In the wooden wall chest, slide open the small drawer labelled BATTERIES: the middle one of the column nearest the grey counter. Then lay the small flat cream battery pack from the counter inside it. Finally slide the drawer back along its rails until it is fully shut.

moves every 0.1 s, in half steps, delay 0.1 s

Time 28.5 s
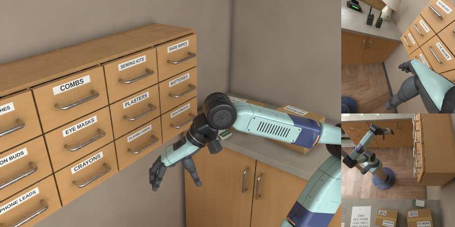C527 R500647428500600500400500495096t515488623i521606624m504606625r487607622l472604602e617626438

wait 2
Ri501500500r500489501l500498501
Ri502500500m501500500r500458494l502476507
Ri502500500m502500500r502437467l506446496
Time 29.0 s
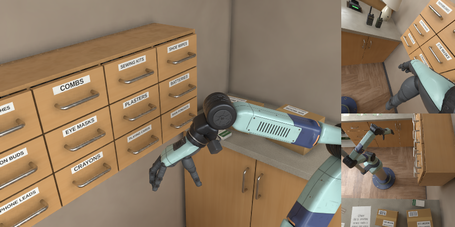C527 R500647428500600500400500495096t515488623i521606624m504606625r487604622l472604603e617626438

Rm502500500r503450448l507439468
Rr502477457l505462455
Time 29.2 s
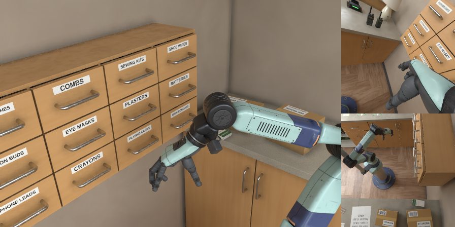C527 R500647428500600500400500495096t515488623i523605624m505606625r488562613l474576609e617626438

Rl501489465
Rl500500486
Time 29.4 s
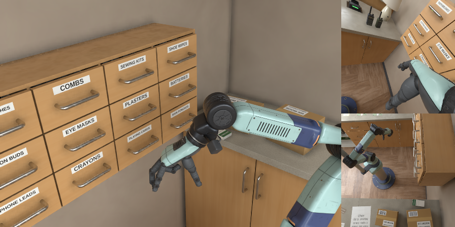C527 R500647428500600500400500495096t515488623i523606624m506606625r490540575l479538577e617626438

Rt500501500i501499500m500499500r500501495l500501494
R503496515502504504500t500512501i500485501m500488500
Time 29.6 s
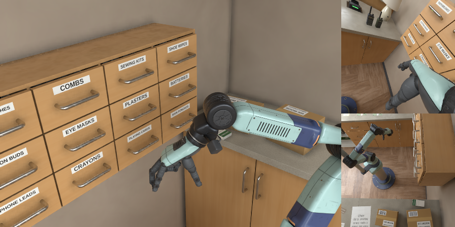C527 R500647428500600500400500495096t515488623i523606624m506606625r490539571l478538563e617626438

R509490539503510508500i500485501
R517482572507520516500t500514501i500487500m500488500
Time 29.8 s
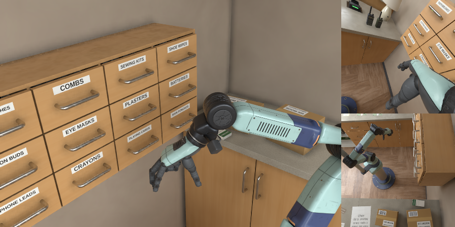C527 R500646428500600500400500495096t515491624i524601625m506603625r490540567l478539561e618626438

R524476602510526522500t500512500i500489500m500488500e548530493
R528472621512532526500t500513500i500488500m500488500e553538503
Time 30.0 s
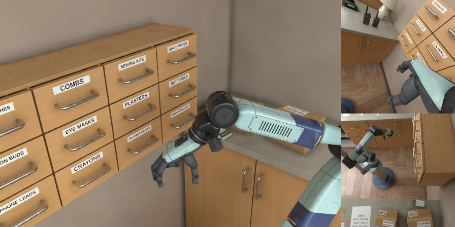C527 R500645432497600501400497499077t515500624i523590625m506594625r490540566l478539560e620628437

R530470631513534527500t500513500i500488500m500488500e549544516
R532468635515536529500t500512500i500488500m500488500e546546523
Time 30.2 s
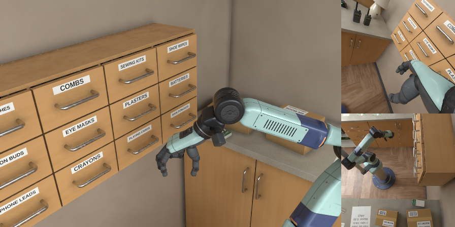C527 R502643441490599505401490506061t515508624i523583625m506586625r490540566l478539560e624630437

R530468637515538529500t500510500i500488500m500488500e543544518
R530468637517538530500t500509500i500495500m500489500e538540517
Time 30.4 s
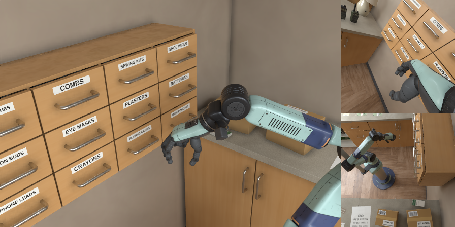C527 R504641451484598509403483515046t515516625i523575625m506579625r490540566l478539560e627634438

R530468637515538529500t500504500i500496500m500495500e534538516
R529468635515536529500t500503500m500496500e531534513
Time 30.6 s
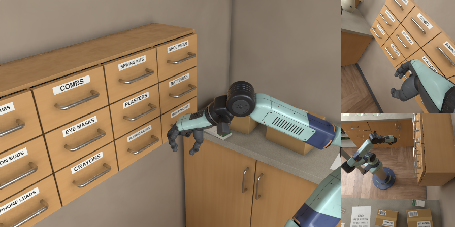C527 R506638462477596515406474524034t515522625i523569625m506571626r490540566l478539560e630637440

R529470635515536529500t500501500m500499500e525532514
R527470634517536530500t500508498i500495499m500495498r500500498l501500498e522526508
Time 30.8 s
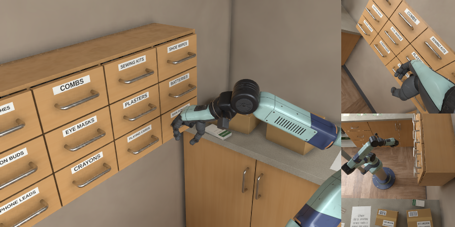C527 R508636472472594521411466532030t515524625i523568625m506569625r490540566l478539560e633640441

R527470634517538530500t500502500i500499500m500499500r500500499l501500499e516522509
R527470634517538530500t500507498i500497499m500496499r500500499l500500499e511512499
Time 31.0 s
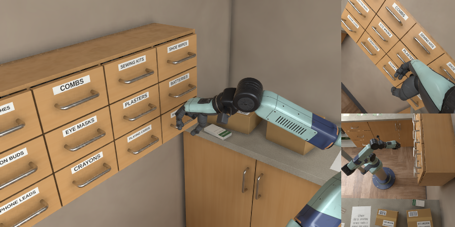C527 R510633483467590527417459538026t515526624i523566625m506567625r490540566l479539560e634642442

R527470634515538529500t500498501i500502501m500502501r500500501l500500501e506506500
R526470636515536529500i500502500e499496492
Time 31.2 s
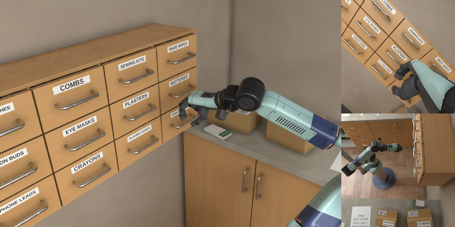C527 R512631494463587534425451544022t515528624i523565625m506566625r490540565l479539559e635643443

R526472636515536529500e494492498
R523476636516534527500e488486495
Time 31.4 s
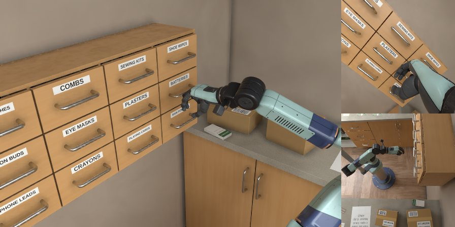C527 R514629504461582541434444549024t515527624i524566625m506567625r490540566l479539560e636643443

R522480637516532527500e481478494
R514490638516526524500e473472498
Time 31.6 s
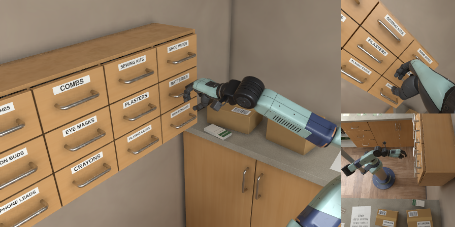C527 R516626515459578548443437553026t515526625i523567625m506568625r490540566l479539560e635643443

R505504639515520523500e465470507
R493522631513514519500e457472519
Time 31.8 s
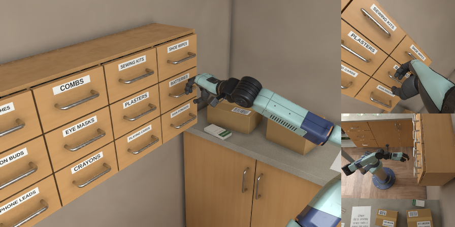C527 R517625525458573554451432554026t515526625i523567625m506568625r490540566l479539560e633641442

R478540618t500502500m500499500e454474529
R470550593506506508500t500506500i500496500m500495500e454478532
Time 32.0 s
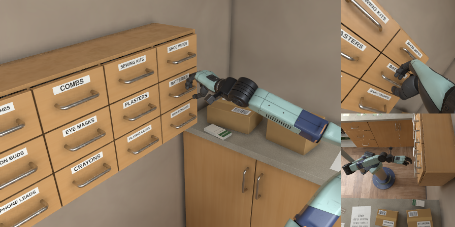C527 R517626536456569558458427554026t515526625i523567625m506568625r490540566l479539560e630639444

R467550569e461484530
R475538542t500505500i500496500m500495500e472490521
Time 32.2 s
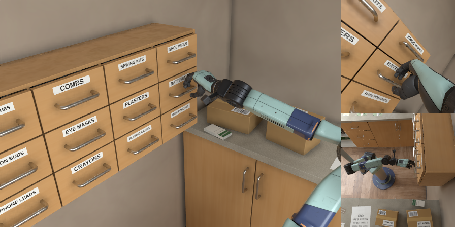C527 R515629545455567560460425553023t515528625i524566625m506566625r490540566l479539560e627637446

R485524524t500505500i500496500m500495500e484494513
Rt500505500i500496500m500495500
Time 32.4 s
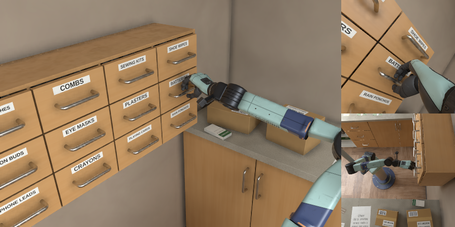C527 R512633549455566561461425553016t515532625i524563625m506563625r490540566l479539560e624636448

Rt500505500i500496500m500495500
Rt500505500i500496500m500495500
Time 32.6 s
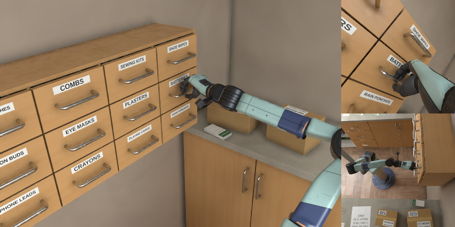C527 R511634550455565561462424553010t515535625i524561625m506559626r490540566l479539560e623636449

Rt500505500i500496500m500495500
Rt500505500i500496500m500495500
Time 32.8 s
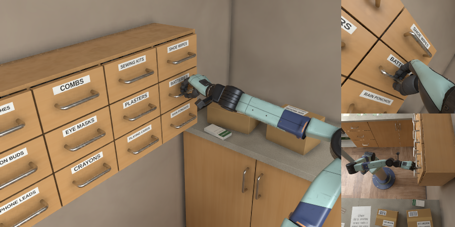C527 R511634550455565561462424553005t515538625i524558625m506557626r490540566l479539560e623636449

Rt500501499i500495500m500495499
Rt500501499i500495500m500499499
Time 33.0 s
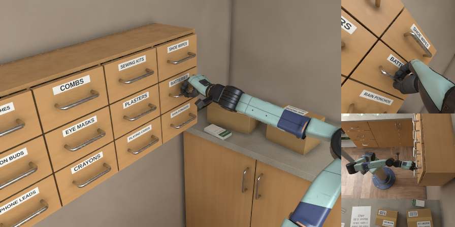C527 R511634550455565561462424553000t515540625i524556625m506554626r490540566l479539560e623636449

Rt500503499i500499500m500498499
Rt501515495i499496498m500493497r500500498l500500498
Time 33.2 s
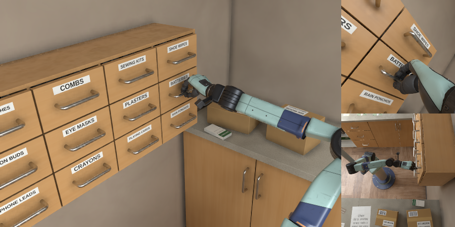C527 R511634550455565561462424553000t515539625i524553626m506553626r490540566l479539560e623636449

Rt503526489i497491495m499488494r500500497l501500497e507514514
Rt504531485i497488494m498485492e517536536
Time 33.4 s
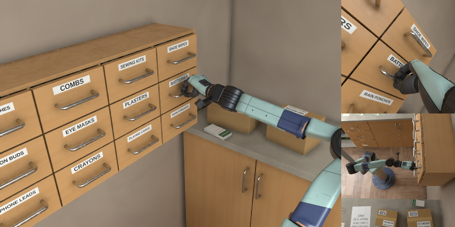C527 R511634550455565561462424553000t515541624i524552625m506552625r490540566l479539559e623636449

Rr500500497l501501497e524558555
Rm498487492r500500497e525574566
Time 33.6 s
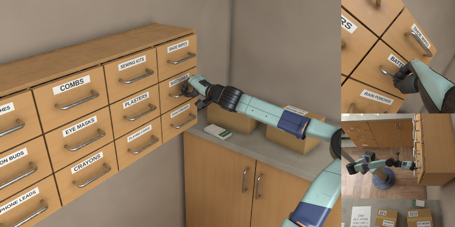C527 R511634550455566561462425553000t515543624i523551624m507550625r490540564l479539557e624637451

Ri497489495l500500498e520580572
Rr500500497l500500498e516584574
